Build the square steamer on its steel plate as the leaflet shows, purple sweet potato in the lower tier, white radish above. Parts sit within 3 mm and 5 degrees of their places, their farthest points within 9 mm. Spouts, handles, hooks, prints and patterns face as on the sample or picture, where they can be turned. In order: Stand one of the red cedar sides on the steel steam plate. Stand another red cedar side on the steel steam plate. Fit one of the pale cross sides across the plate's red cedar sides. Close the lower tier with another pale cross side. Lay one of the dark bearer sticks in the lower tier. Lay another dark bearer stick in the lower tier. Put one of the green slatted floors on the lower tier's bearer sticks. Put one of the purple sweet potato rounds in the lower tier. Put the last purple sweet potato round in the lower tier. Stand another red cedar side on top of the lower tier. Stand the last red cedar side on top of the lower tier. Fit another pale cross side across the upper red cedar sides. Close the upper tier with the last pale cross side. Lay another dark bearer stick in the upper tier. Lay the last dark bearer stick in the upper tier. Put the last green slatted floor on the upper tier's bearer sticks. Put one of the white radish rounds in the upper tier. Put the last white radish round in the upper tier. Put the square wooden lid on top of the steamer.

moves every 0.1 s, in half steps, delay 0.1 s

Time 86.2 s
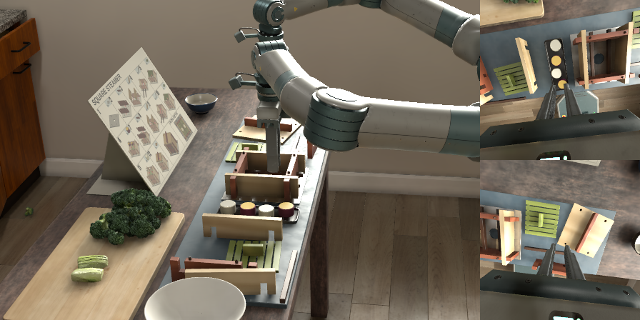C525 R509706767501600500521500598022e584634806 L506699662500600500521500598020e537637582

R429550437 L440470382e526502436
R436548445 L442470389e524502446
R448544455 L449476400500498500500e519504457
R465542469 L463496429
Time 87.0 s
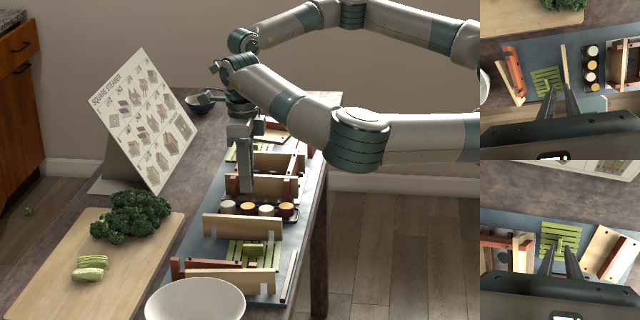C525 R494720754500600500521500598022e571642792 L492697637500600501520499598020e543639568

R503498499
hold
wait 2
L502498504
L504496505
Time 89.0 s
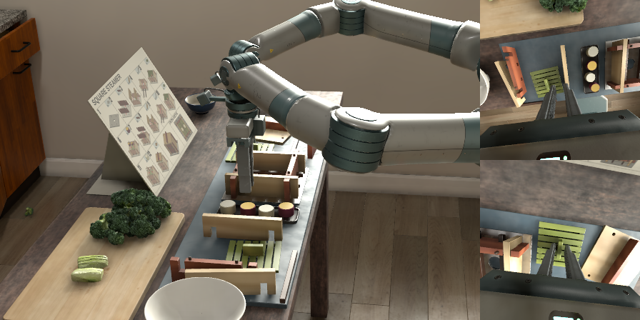C525 R495729754500600500521500598022e570647793 L492697637500600500520500598020e543639569

hold
hold
R502498501500500500478
hold
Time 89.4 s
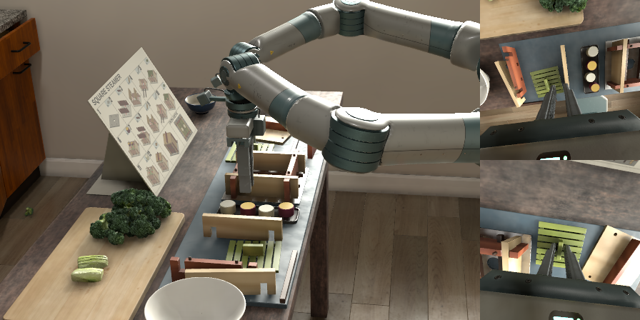C525 R495729754500600500521500598010e570647793 L492697637500600500520500598020e543639569

hold
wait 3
R503480499
R503458499
R503430499
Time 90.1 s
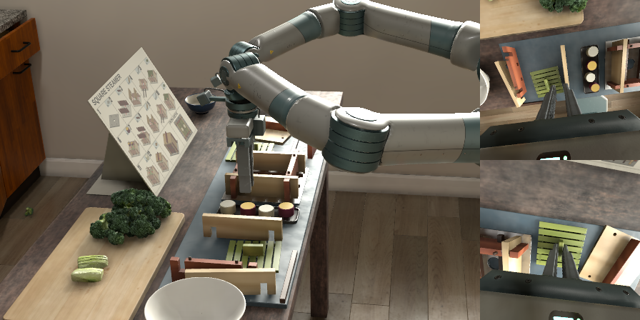C525 R495727754500600500521500598010e570646793 L492697637500600500520500598020e543639569

R503412495
R507404476
R513412448
R520436412
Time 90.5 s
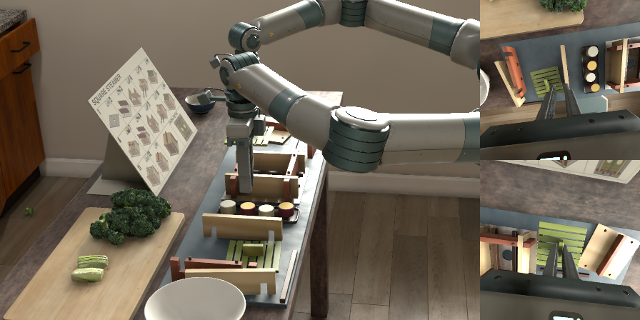C525 R495712751500600500521500598010e571638791 L492697637500600500520500598020e543639569

R525462389
R526482375e472478438
R527490371
R527492374
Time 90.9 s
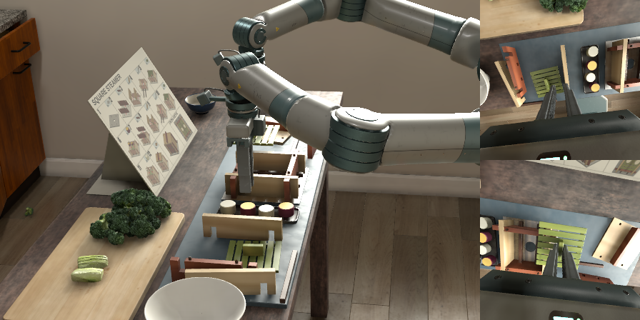C525 R499707730500600501521499598010e567633782 L492697637500600500520500598020e543639569

R528494379
R526494394
R520500412
R514512444
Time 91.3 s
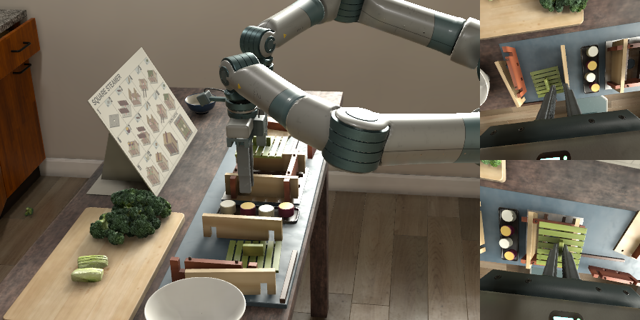C525 R503707711500600501521499598010e563631771 L492697637500600500520500598020e543639569

R508522474
R505520496
hold
R503502502
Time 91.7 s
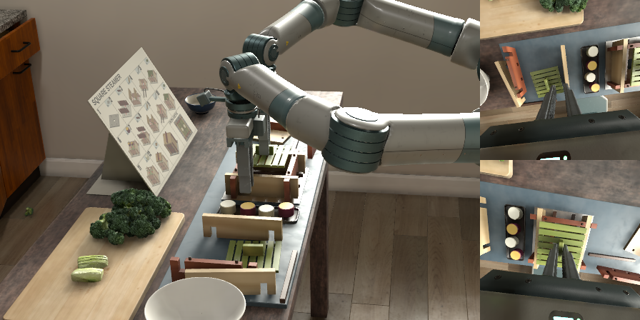C525 R504710708500600500521500598010e562633770 L492697637500600500520500598020e543639569

hold
hold
hold
R502500504502500501500
R504504505
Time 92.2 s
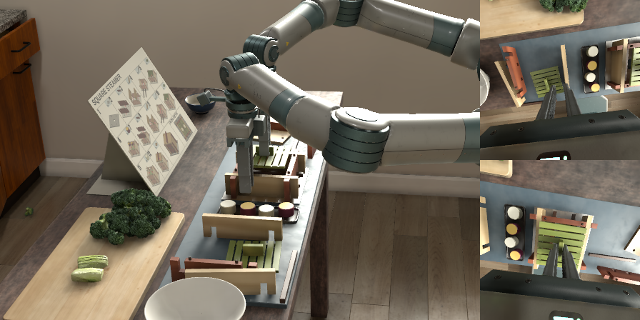C525 R504710707500600500521500598010e562633769 L492697637500600500520500598020e543639569

R505508503
R503510502
R502512501
R502512501
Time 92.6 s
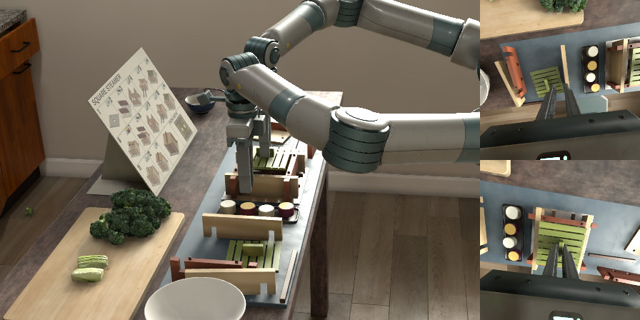C525 R504712708500600501521499598010e562633770 L492697637500600500520500598020e543639569

R502512501
R503512502
R503512502
R503514502
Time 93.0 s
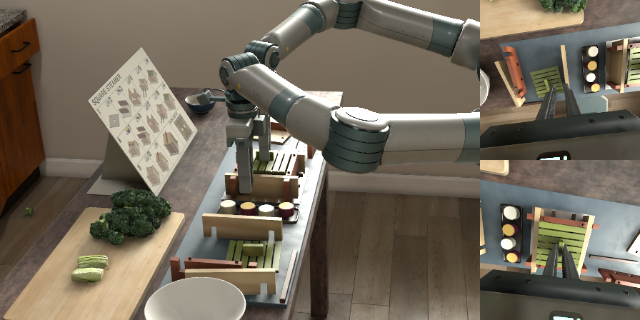C525 R504714708500600501521499598010e562635770 L492697637500600500520500598020e543639569

R503514502
R503512502
R503512502
R502512501
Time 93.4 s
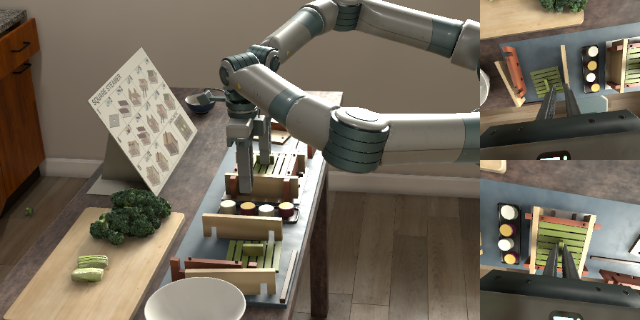C525 R504717708500600501521499598010e561636770 L492697637500600500520500598020e543639569

R502512501
R503512499
R503512499
R504512501
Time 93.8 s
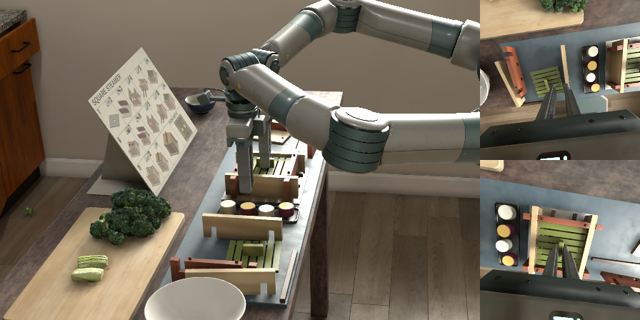C525 R504719708500600501521499598010e561638770 L492697637500600500520500598020e543639569

R503512502
R503512502
R503512502
R503512502
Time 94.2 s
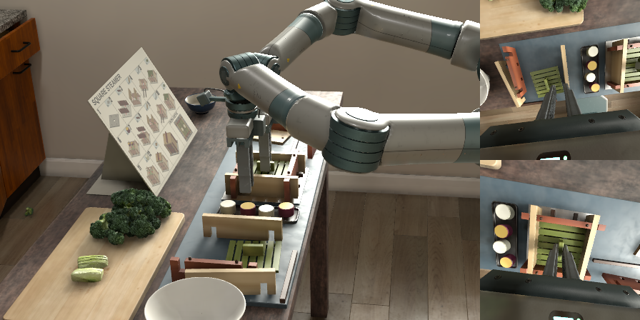C525 R504722708500600501521499598010e561639770 L492697637500600500520500598020e543639569

R502512501
R502510501
R503506499
hold
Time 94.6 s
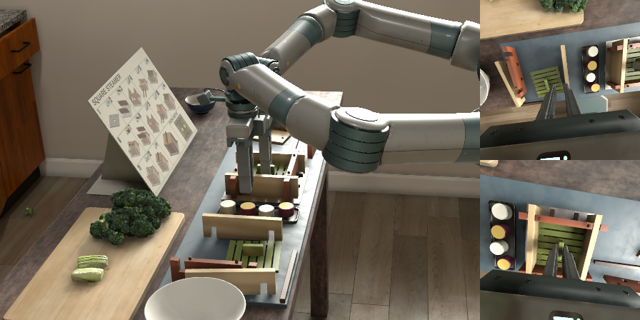C525 R504724708500600501521499598010e560640770 L492697637500600500520500598020e543639569

hold
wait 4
R502500504
hold
hold
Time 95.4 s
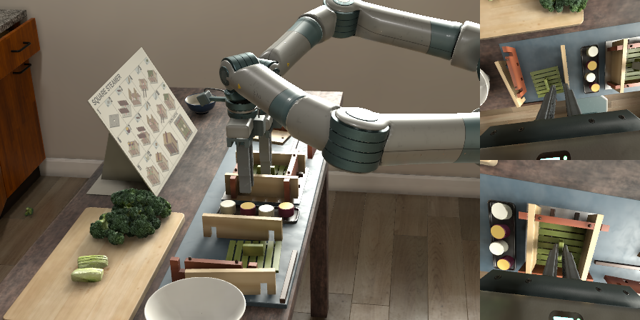C525 R504724708500600501521499598010e560640770 L492697637500600500520500598020e543639569

R502498504502500501510
hold
R502498501
hold
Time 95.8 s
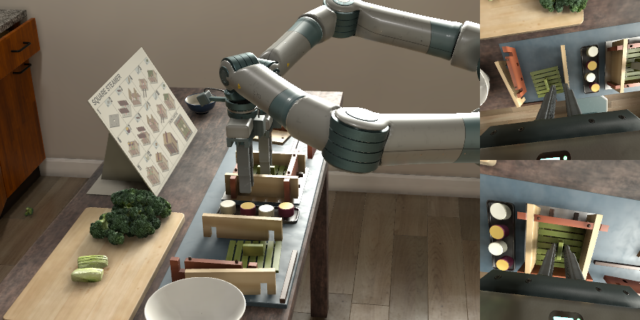C525 R504725708500600501521499598020e560640770 L492697637500600500520500598020e543639569

hold
hold
R503476502
R502452504
R506424516
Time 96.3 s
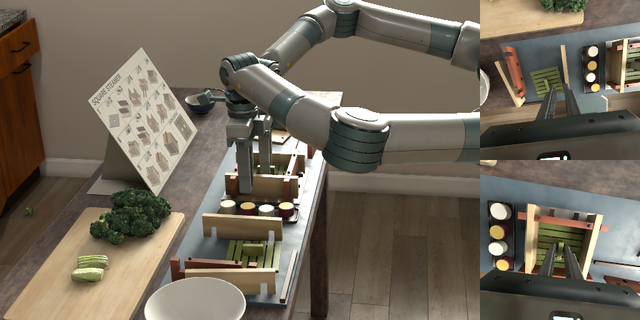C525 R504723708500600501521499598020e561639770 L492697637500600500520500598020e543639569

R512412532e522454522 L505498503500498500529
R520418564e532454546 L515508517500490500500
R526432594 L526518532500478500500
R530450617498500499500 L537528549499468502500
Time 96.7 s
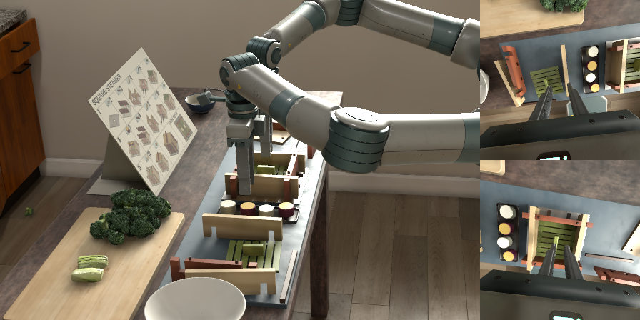C525 R506709715499600501521499598020e566630777 L493698638500600501517499599049e542639569

R533462626 L541534557499460502500
R535468627 L545538562500458500500
R535470627 L546540560500456500500
R533470626 L547540559501456498500e483504537
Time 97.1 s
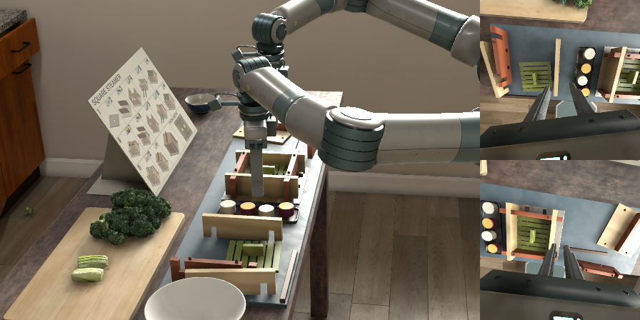C525 R511702736499600500521500598020e577628795 L500704648500600500493500600049e540641573

R535472627 L547538559500456500500
R533472626e564498570 L546538560500456500500
R534472624e563498564 L546538560500456500500
R533474616e558500556 L543542558501458498500
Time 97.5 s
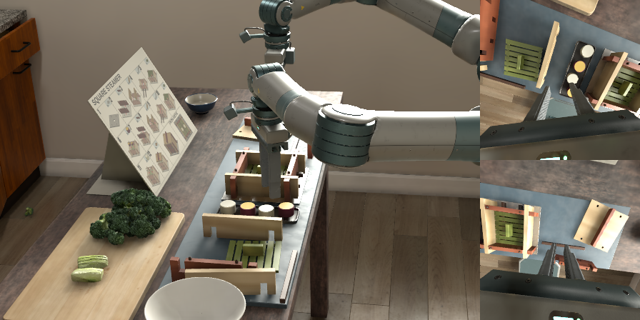C525 R517698758499600500521500598020e589628808 L508711658500600500467500594049e537641580

R529480604e551506549 L542544552501460498500
R522496578 L532544538500470500500
R514514551 L522540525500480500500
R508518524 L509526511
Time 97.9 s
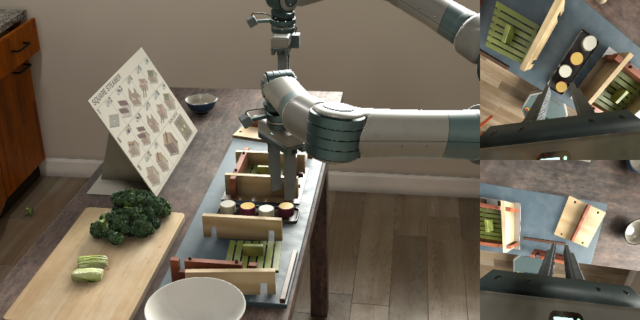C525 R521695775500600500521500598020e597629816 L514719667500600499447500585049e535643585

hold
R503500499500500500500
hold
hold
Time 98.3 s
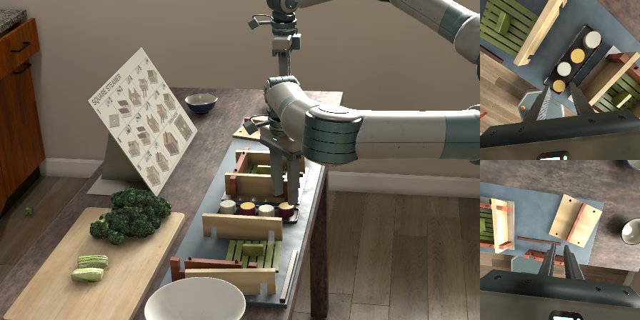C525 R521698777500600500521500598020e597630817 L515722668500600500445500584049e534644586

R501498498
hold
L502500497
R501498496
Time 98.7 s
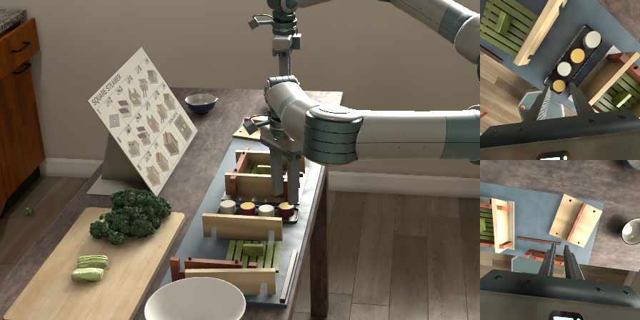C525 R521698777500600500521500598020e597630817 L515722668500600500445500584049e534644586

hold
L501498498
hold
L501498498
hold
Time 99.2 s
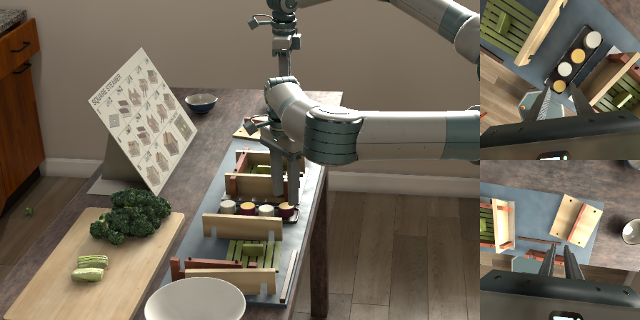C525 R521698777500600500521500598020e597630817 L515722668500600500445500584049e534644586

L501504498
L501512498
L501524498
L501530498
L503530499
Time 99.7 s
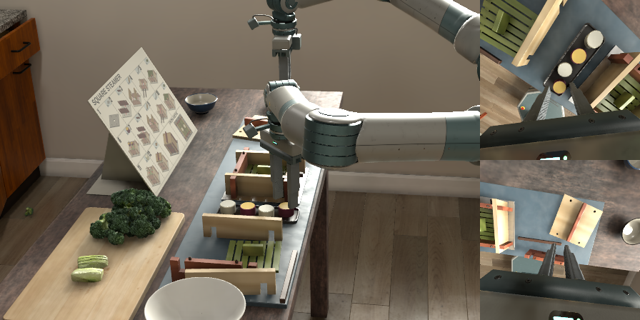C525 R521698777500600500521500598020e597630817 L514725668500600500445500584049e534646586

L503526499
L503518499
hold
hold
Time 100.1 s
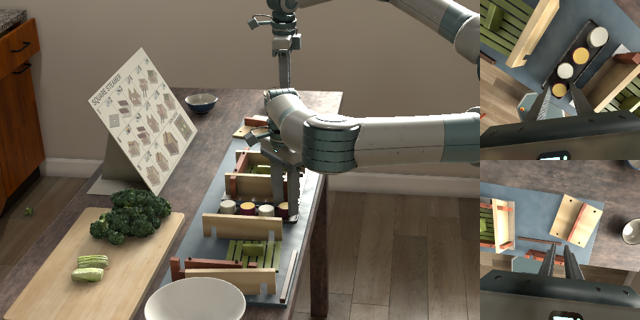C525 R521698777500600500521500598020e597630817 L514729668500600500445500584049e533649586

hold
L501498498502500501485
hold
hold
hold
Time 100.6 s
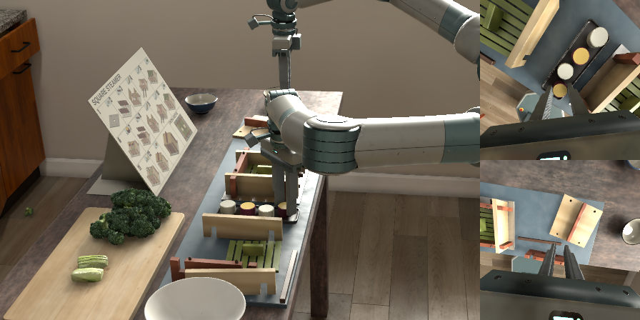C525 R521698777500600500521500598020e597630817 L514729668500600500445500584036e534649585

hold
L503498499500500500497
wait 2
L503480499
L503458499
L501428498
L502412501500498500500e507450507
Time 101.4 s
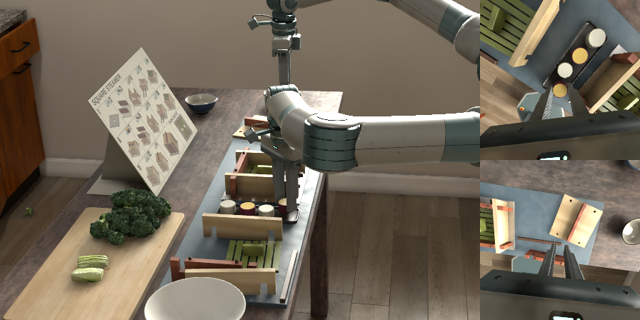C525 R521698777500600500521500598020e597630817 L515724668500600500445499584036e534646585

L498408521500488500500
L495416547500478500500
L488444574500466500500
L486470592500458500500
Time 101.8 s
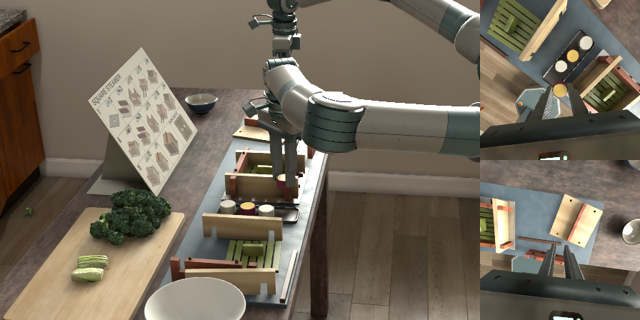C525 R521697777500600500521500598020e597630817 L513709674500600501436499577036e534637591

L484490598498454499500
L486498599500452500500e486492606
L486498599500454500500
L486498599502454501500
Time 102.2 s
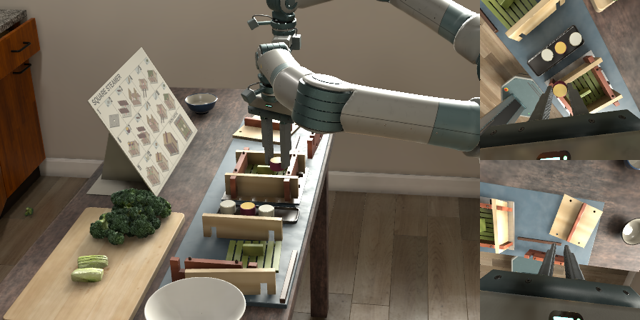C525 R521698777500600500521500598020e597630817 L510709692501600500417501556036e531635609

L486498599502454501500
L486500596501452503500
L486502592501456503500e505504600
L487504580501462503500e507506589
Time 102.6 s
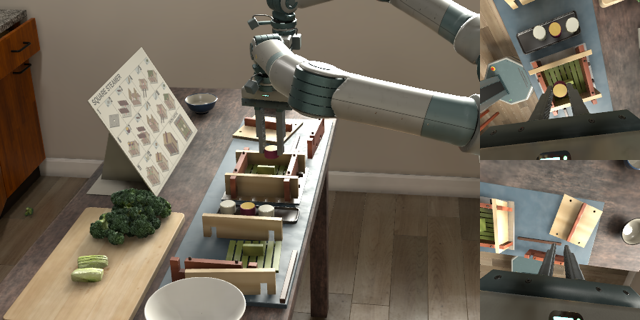C525 R521698777500600500521500598020e597630817 L508709709500600500405500531036e531636627

L491516552502474501500e504512563
L496524524
L501522503
hold
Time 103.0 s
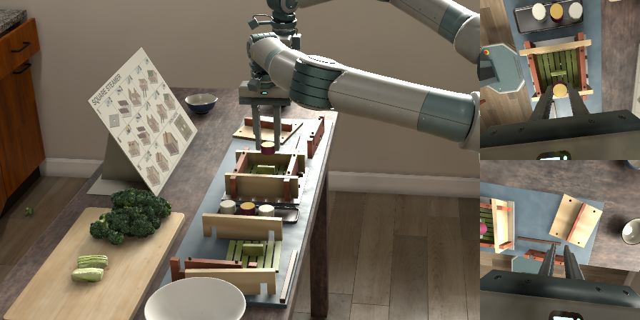C525 R521698777500600500521500598020e597630817 L506712716500600500402500520036e532637635

hold
hold
hold
L501500498
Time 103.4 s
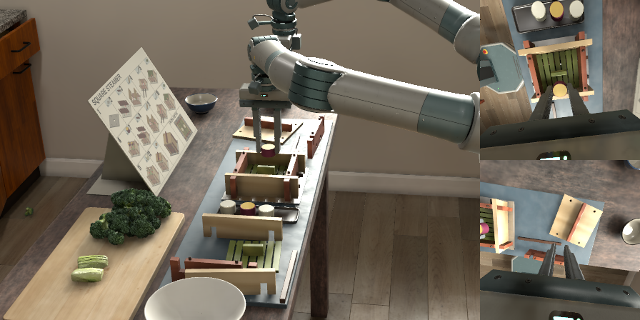C525 R521698777500600500521500598020e597630817 L506713716500600500402500520036e532638634

L499504497
L499512497
L501522498
L501532498
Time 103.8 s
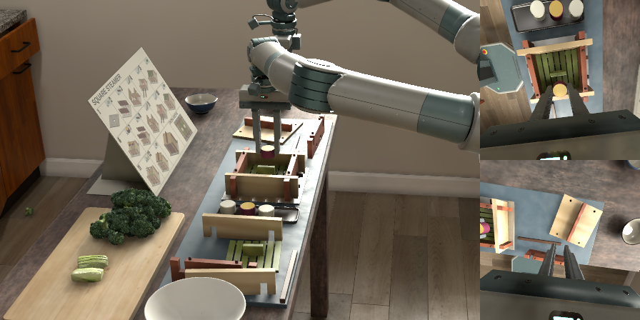C525 R521698777500600500521500598020e597630817 L506715716500600500402500520036e531639635

L501536498
L501534498
L502530497
L502522497
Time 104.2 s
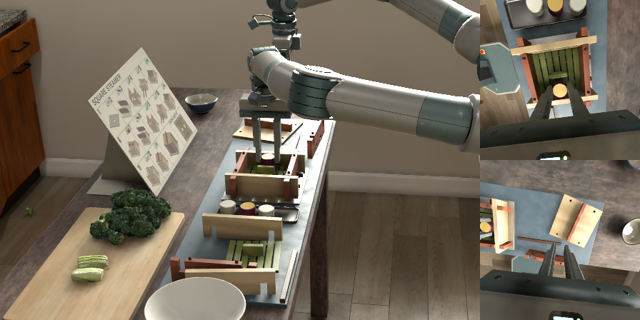C525 R521698777500600500521500598020e597630817 L506721716500600500402500520036e530643635

L501516498
L501508498
hold
hold
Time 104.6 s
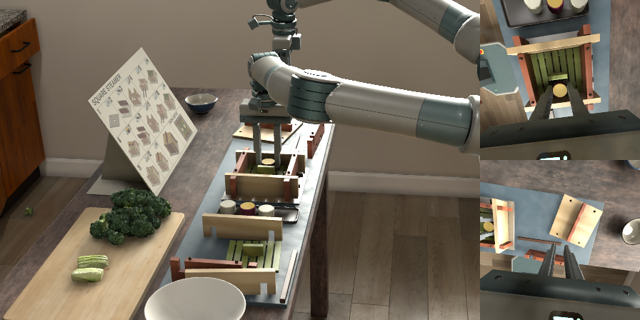C525 R521698777500600500521500598020e597630817 L506723716500600500402500520036e530644635

L502498497500500500510
hold
hold
L501498498
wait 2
L502476497e504484505
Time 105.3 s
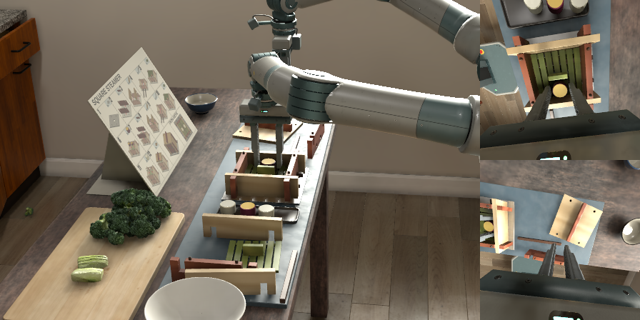C525 R521698777500600500521500598020e597630817 L506723716500600500402500520046e530644635

L500454493500498500500
L495438472502488501500
L487442448500474500500
L479462421500464500500
